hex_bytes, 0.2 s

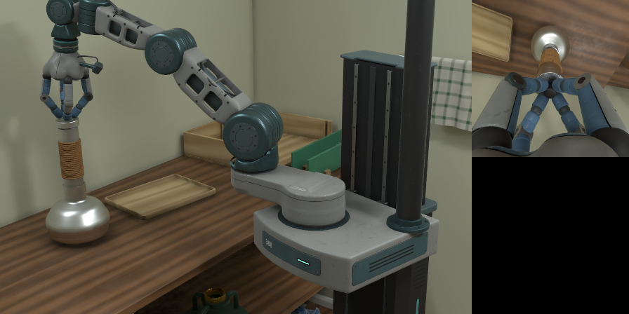R -440 466 1726, -11 99 6, -94 -8 -32, 16, tips 0 -18 156, 17 0 157, 0 17 156, -17 0 157. Base. Camera 813, -1 33 95, 100 2 0

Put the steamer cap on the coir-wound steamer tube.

8007FF830800800800FE5800800800800800800800800800800800800800800800
